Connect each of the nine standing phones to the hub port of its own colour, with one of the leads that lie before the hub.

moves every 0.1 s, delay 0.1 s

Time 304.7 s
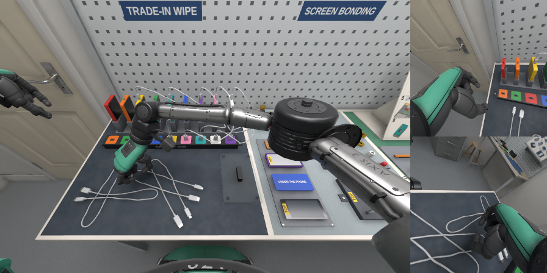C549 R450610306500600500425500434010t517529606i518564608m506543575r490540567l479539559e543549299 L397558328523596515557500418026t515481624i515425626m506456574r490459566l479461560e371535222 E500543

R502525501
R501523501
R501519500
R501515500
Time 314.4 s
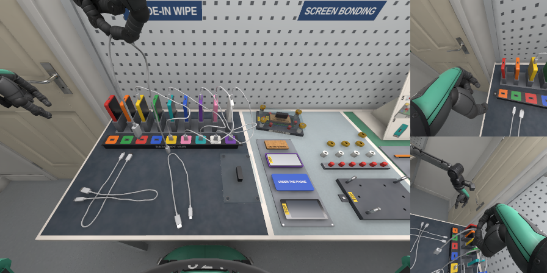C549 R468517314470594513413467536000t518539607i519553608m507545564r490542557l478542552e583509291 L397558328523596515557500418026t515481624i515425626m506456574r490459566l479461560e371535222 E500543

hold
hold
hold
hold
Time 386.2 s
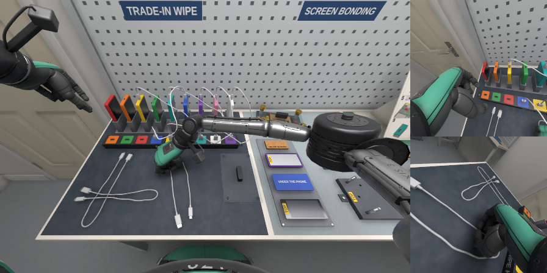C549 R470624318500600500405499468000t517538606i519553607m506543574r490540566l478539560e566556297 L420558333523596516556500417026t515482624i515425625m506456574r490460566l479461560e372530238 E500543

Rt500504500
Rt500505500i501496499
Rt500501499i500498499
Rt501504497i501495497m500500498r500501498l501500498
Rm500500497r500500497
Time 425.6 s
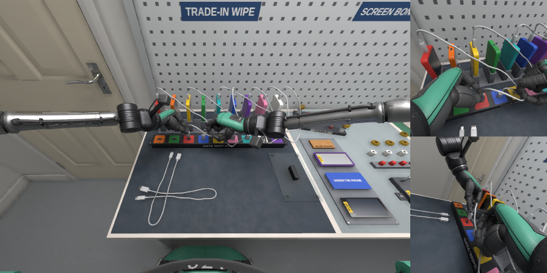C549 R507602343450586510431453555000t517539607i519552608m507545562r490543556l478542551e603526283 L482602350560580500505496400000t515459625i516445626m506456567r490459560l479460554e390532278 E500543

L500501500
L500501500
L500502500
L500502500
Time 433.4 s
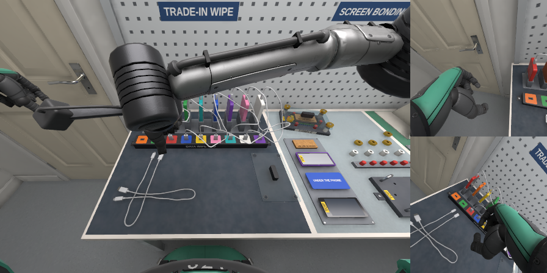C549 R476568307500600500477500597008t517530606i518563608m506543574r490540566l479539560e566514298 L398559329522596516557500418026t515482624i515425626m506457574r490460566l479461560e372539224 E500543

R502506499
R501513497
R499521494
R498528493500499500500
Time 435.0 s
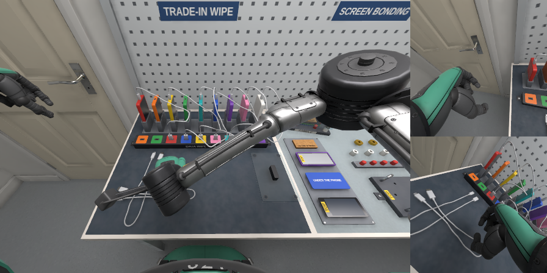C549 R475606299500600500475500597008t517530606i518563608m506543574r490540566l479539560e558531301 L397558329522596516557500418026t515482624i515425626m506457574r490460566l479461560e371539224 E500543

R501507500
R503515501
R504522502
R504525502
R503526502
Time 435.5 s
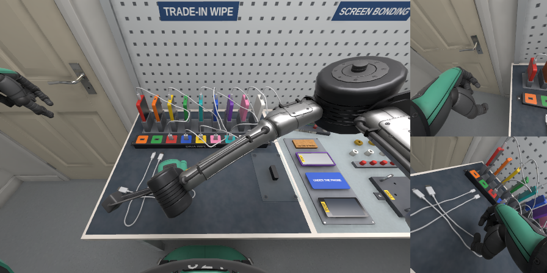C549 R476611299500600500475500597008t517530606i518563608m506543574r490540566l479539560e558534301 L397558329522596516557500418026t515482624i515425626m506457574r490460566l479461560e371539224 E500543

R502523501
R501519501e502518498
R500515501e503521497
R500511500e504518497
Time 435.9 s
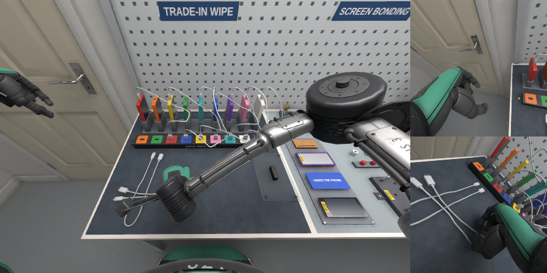C549 R476621300500600500474500597008t517530606i518563608m506543574r490540566l479539560e558541301 L397558329522596516557500418026t515482624i515425626m506457574r490460566l479461560e371539224 E500543

R501507500e504513498
R500503500
hold
hold
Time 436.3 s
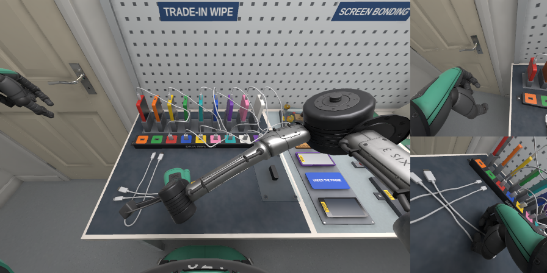C549 R476624300500600500474500597008t518530606i518563607m506543574r490540566l479539560e559546300 L397558329522596515557500418026t515482624i515425626m506457574r490460566l479461560e371539224 E500543

Rt500501500
Rt500503500i500498501
Rt500505500i500496500
hold
Ri500496500
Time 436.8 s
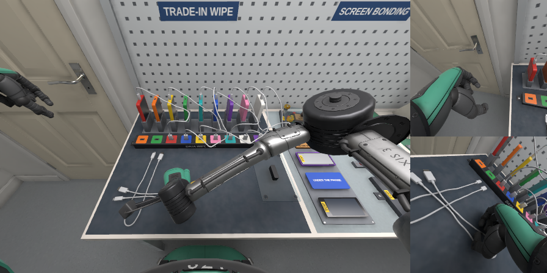C549 R476624300500600501475499597004t517533606i518561607m506543574r490540566l479539560e559546300 L397558329522596516557500418026t515482624i515425626m506457574r490460566l479461560e371539224 E500543

Rt500502500i500496501
R501502500t500502500i500496501
Rt500502500i500496501
Rt500503500i500496500
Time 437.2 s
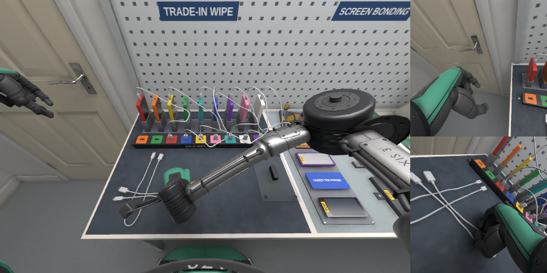C549 R476624300500600501475499597000t517535606i519557607m506543574r490540566l479539560e559546300 L397558329522596516557500418026t515482624i515425626m506457574r490460566l479461560e371539224 E500543

Rt500503500i500496500
Rt500503500i500496500
Ri500496500
Rt500503500i500496500
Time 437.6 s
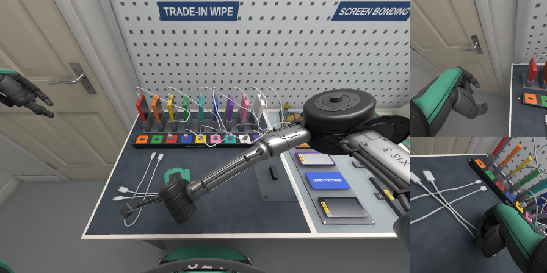C549 R476624300500600501475499597000t517538606i519553607m507543574r490540566l479539560e560546300 L397558329522596516557500418026t515482624i515425626m506457574r490460566l479461560e371539224 E500543

Rt500504500
Ri501496499
Rt500502499i500498499
R500503499t501504497i501496497m500500497r500500498l500500497
Ri501496498r500500497l501500497
Rm500500497r500500497
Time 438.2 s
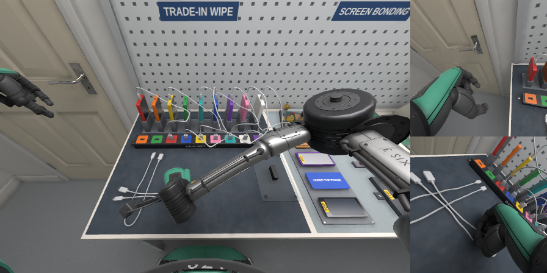C549 R476624300500600501475499597000t517539607i519552607m507543574r490540565l479539559e559546300 L397558329522596516557500418026t515482624i515425626m506457574r490460566l479461560e371539224 E500543

Rm500500497r500500497l501501498
Rm500500497r500500497l500500498
Rm500500497r500500497l500500498
Rm500500497r500501497l500500498
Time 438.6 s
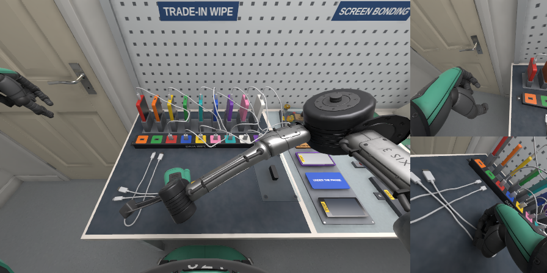C549 R477624300500600501475499597000t518539606i520552607m507543569r490540561l479540555e559546300 L397558329522596516557500418026t515482624i515425626m506457574r490460566l479461560e371539224 E500543

R500499499
R500495499m500500497l500501498
R500492499m500501498r499501499
R500489500l500501499
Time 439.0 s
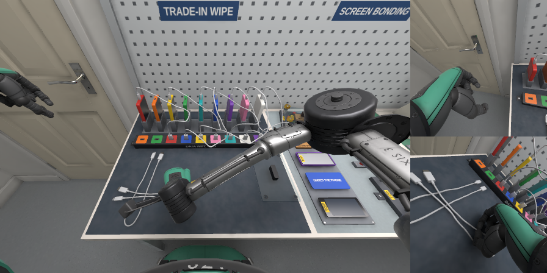C549 R477623300500600500475500597000t518538607i520552608m507544565r490541558l479540553e560546300 L397558329522596515557500418026t515482624i515425626m506457574r490460566l479461560e371539224 E500543

R499486500r500501499
R497483500r500501499
R491480499500499500500
R485475499501498501500e490487502
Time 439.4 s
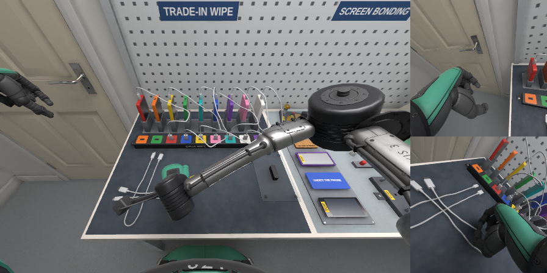C549 R476617300500600500474500597000t518538607i520552608m507544565r490542557l478541552e560544300 L397558329522596516557500418026t515482624i515425626m506457574r490460566l479461560e371539224 E500543

R478468498502498501500
R474463499502497500500
R471461500502496500500
R470459502503496501500e479482500
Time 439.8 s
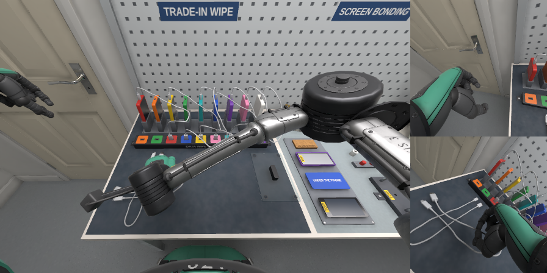C549 R466604300500600502471498596000t518538607i520552608m507544565r490542557l478541552e554539301 L397558329522596516557500418026t515482624i515425626m506457574r490460566l479461560e371539224 E500543

R470459504504496502500e480480499
R471458505504495502500e482489498
R473457506504495502500e485497498
R477457507504495502500
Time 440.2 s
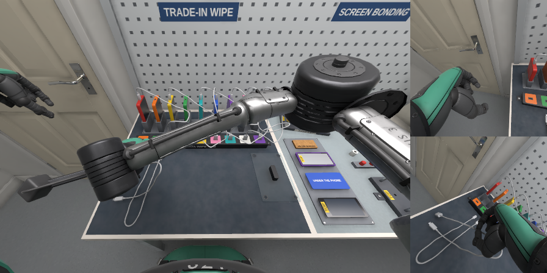C549 R454587302497600507465492593000t518538607i520552608m507544565r490542557l478541552e546532301 L397559329522596516557500418026t515482624i515425626m506457574r490460566l479461560e371539224 E500543

R482454508505495502500e492479498
R488452509505495503500e499471498
R496451508505496503500e506465497
R503451509505496503500e512459495
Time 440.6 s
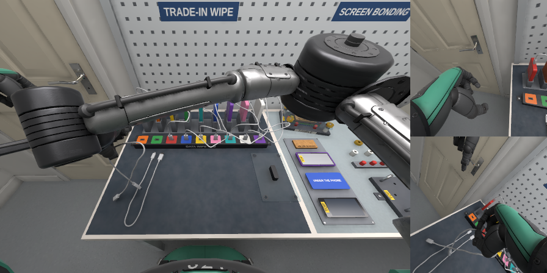C549 R447568305494599513459485590000t518538607i520552608m507544565r490542557l478541552e543526300 L397559329522596515557500418026t515482624i515425626m506457574r490460566l479461560e371539224 E500543

R507450508505496502500e516463494
R508450509505496503500e518473495
R509451509505496503500e518482496
R509450510505496503500e515483495
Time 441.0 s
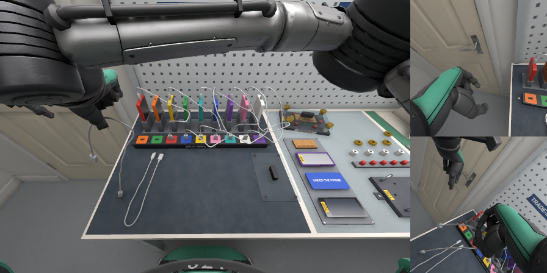C549 R449548309489597520455478586000t518538607i520552608m507544565r490542557l478541552e549512298 L397559329522596515557500418026t515482624i515425626m506457574r490460566l479461560e371539224 E500543

R508454509504497502500e514485495
R507457508504497502500
R506462506504497502500
R506467505503498502500
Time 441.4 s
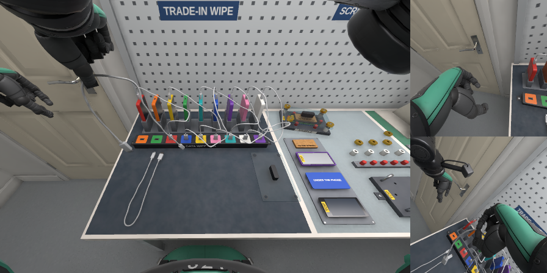C549 R452529313485596525451471583000t518538607i520552608m507544565r490542557l478541552e555505296 L397558329522596516557500418026t515482624i515425626m506457574r490460566l479461560e371539224 E500543

R505473505502498501500
R504478505502498501500
R503485503
R502490502
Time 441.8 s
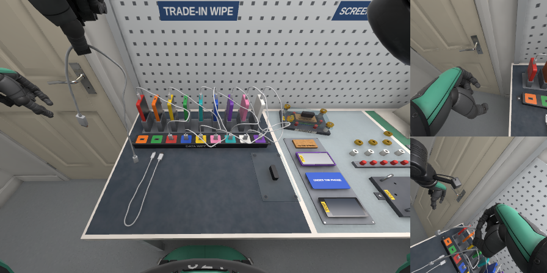C549 R454519315483595527450468580000t518538607i520552608m507544565r490542557l478541552e557502295 L397558329522596516557500418026t515482624i515425626m506457574r490460566l479461560e371539224 E500543

R501494501501500500500
hold
hold
hold
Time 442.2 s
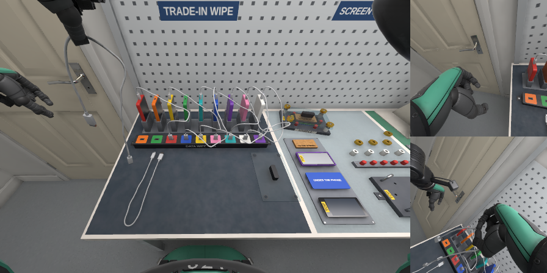C549 R455517315483594528450467580000t518538607i520552608m507544565r490542557l478541552e558502294 L397558329522596516557500418026t515482624i515425626m506457574r490460566l479461560e371539224 E500543

hold
hold
hold
hold
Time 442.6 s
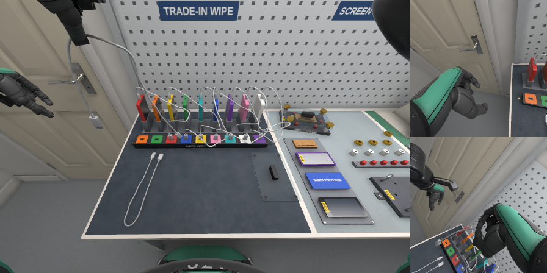C549 R455517315483594528450467580000t518538607i520552608m507544565r490542557l478541552e558502294 L397558329522596516557500418026t515482624i515425626m506457574r490460566l479461560e371539224 E500543

hold
hold
hold
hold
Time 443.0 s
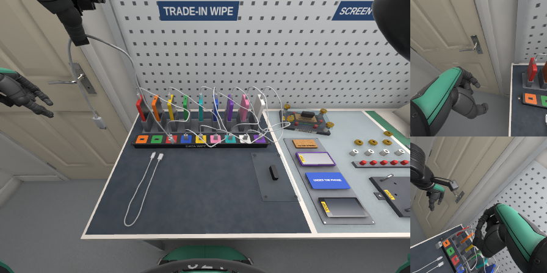C549 R455517315483594528450467580000t518538607i520552608m507544565r490542557l478541552e558502294 L397558329522596516557500418026t515482624i515425626m506457574r490460566l479461560e371539224 E500543

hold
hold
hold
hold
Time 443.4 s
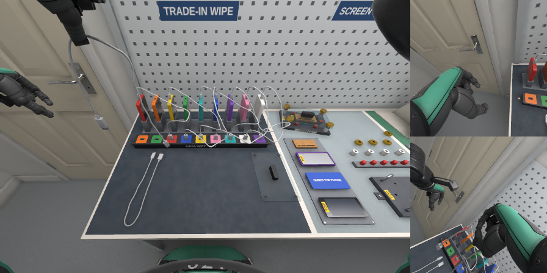C549 R455517315483594528450467580000t518538607i520552608m507544565r490542557l478541552e558502294 L397558329522596516557500418026t515482624i515425626m506457574r490460566l479461560e371539224 E500543

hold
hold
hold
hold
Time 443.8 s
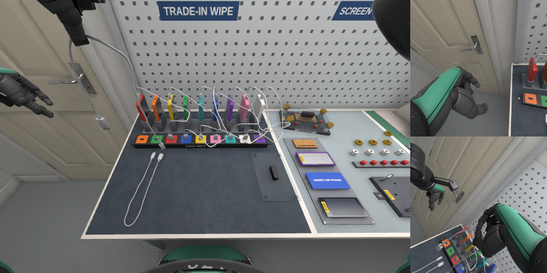C549 R455517315483594528450467580000t518538607i520552608m507544565r490542557l478541552e558502294 L397558329522596516557500418026t515482624i515425626m506457574r490460566l479461560e371539224 E500543

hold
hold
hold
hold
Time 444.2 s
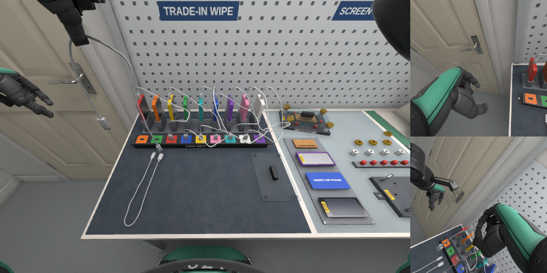C549 R455517315483594528450467580000t518538607i520552608m507544565r490542557l478541552e558502294 L397558329522596516557500418026t515482624i515425626m506457574r490460566l479461560e371539224 E500543

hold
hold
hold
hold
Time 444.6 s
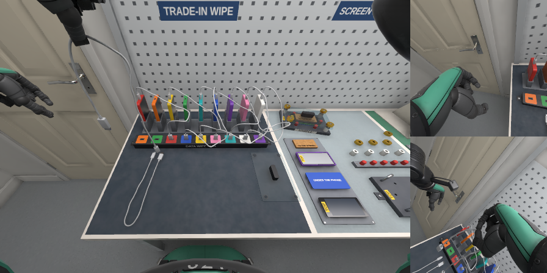C549 R455517315483594528450467580000t518538607i520552608m507544565r490542557l478541552e558502294 L397558329522596516557500418026t515482624i515425626m506457574r490460566l479461560e371539224 E500543

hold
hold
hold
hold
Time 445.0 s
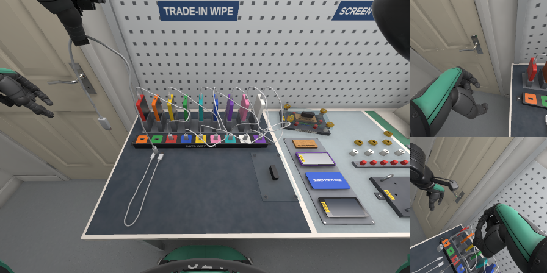C549 R455517315483594528450467580000t518538607i520552608m507544565r490542557l478541552e558502294 L397558329522596516557500418026t515482624i515425626m506457574r490460566l479461560e371539224 E500543

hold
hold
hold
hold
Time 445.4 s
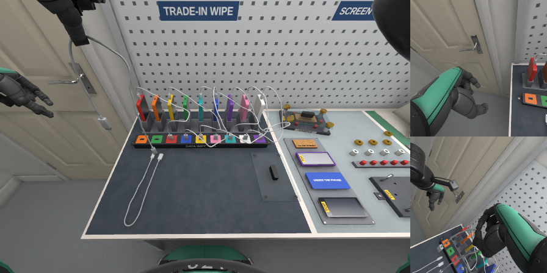C549 R455517315483594528450467580000t518538607i520552608m507544565r490542557l478541552e558502294 L397558329522596516557500418026t515482624i515425626m506457574r490460566l479461560e371539224 E500543

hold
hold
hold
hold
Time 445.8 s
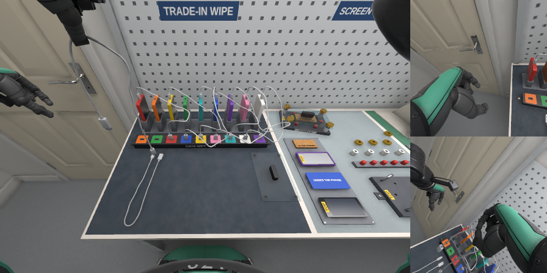C549 R455517315483594528450467580000t518538607i520552608m507544565r490542557l478541552e558502294 L397558329522596516557500418026t515482624i515425626m506457574r490460566l479461560e371539224 E500543

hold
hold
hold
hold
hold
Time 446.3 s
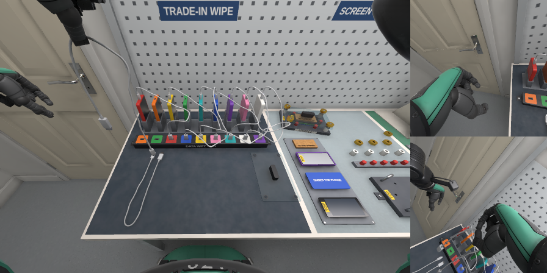C549 R455517315483594528450467580000t518538607i520552608m507544565r490542557l478541552e558502294 L397558329522596516557500418026t515482624i515425626m506457574r490460566l479461560e371539224 E500543

R502497504501499501500 L510500500
R504493510 L522501501500499500500
R506489518503498502500 L536501502500498500500
R509485524504498503500e514502500 L546501503500498500500
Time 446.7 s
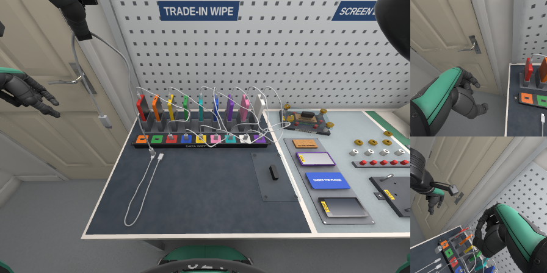C549 R455515318481594529449466579000t518538607i520552608m507544565r490542557l478541552e559502295 L403559329522596516557500418026t515482624i515425626m506457574r490460566l479461560e371538226 E500543

R511481530505497504500e516503500 L551502503500498500500
R512478535505497504500e515504500 L552502503500498500500
R512477537506497505500e514507501 L551502502500498500500
R513477537506497505500e513507501 L550502502499498500500
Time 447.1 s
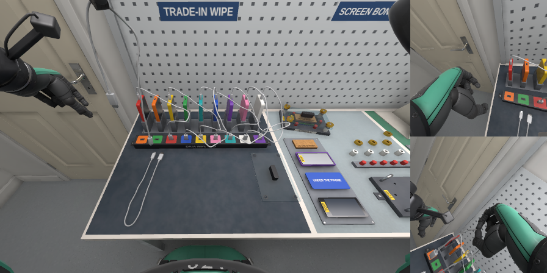C549 R459507331476591534448458574000t518538607i520552608m507544565r490542557l478541552e564503295 L423559330521596517560501420026t515482624i515425626m506457574r490460566l479461560e371530237 E500543

R513477536506497505500e511504500 L550502503499498499500
R512479534506497504500e508506501 L550502503500498499500
R510481529505497504500e505505501 L547502502500498500500
R508484525504497503500 L544501502
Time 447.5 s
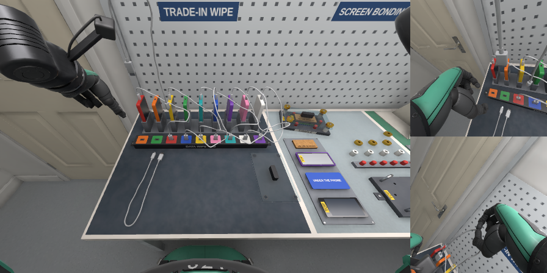C549 R464499345469586540447449568000t518538607i520552608m507544565r490542557l478541552e568506295 L444561331521596517562500422026t515482624i515425626m506457574r490460566l479461560e376521254 E500543

R507487521504498503500 L537501502500499500500
R505489517503499502500 L530501502500499499500e521485526
R504492512502499502500 L522501501
R502494507502499501500 L515500500500499500500
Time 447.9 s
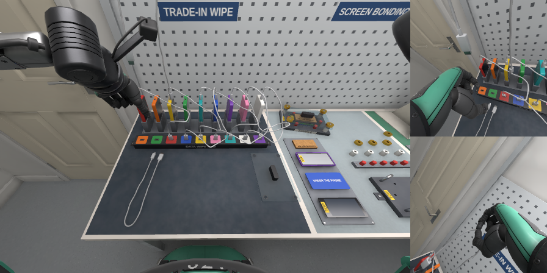C549 R467494353465583543447445564000t518538607i520552608m507544565r490542557l478541552e569507295 L458562332521596517564500423026t515482624i515425626m506457574r490460566l479461560e385513267 E500543

L507500500
R500498501
hold
hold
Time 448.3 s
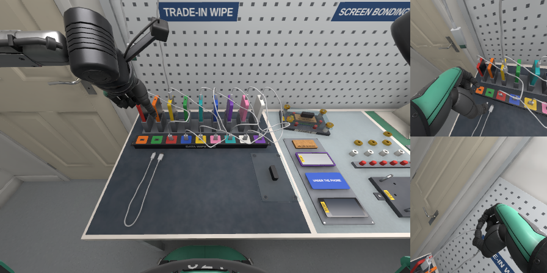C549 R467493355464582544447443563000t518538607i520552608m507544565r490542557l478541552e569508295 L461562332521596517564500423026t515482624i515425626m506457574r490460566l479461560e388511271 E500543

hold
hold
hold
hold
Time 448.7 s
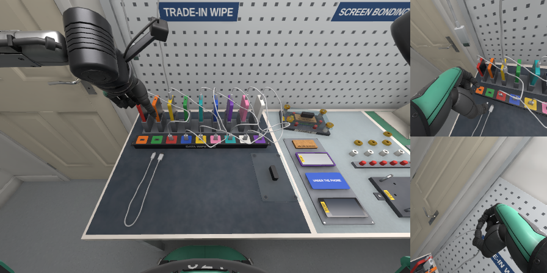C549 R467493355464582544447443563000t518538607i520552608m507544565r490542557l478541552e569508295 L461562332521596517564500423026t515482624i515425626m506457574r490460566l479461560e388511271 E500543

hold
hold
hold
hold
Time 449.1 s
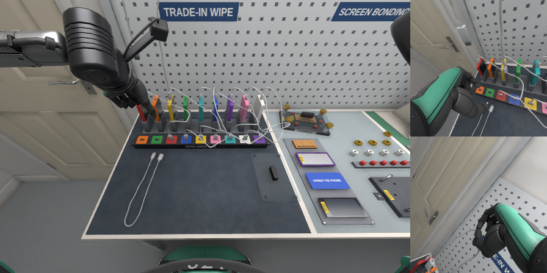C549 R467493355464582544447443563000t518538607i520552608m507544565r490542557l478541552e569508295 L461562332521596517564500423026t515482624i515425626m506457574r490460566l479461560e388511271 E500543

hold
hold
hold
hold
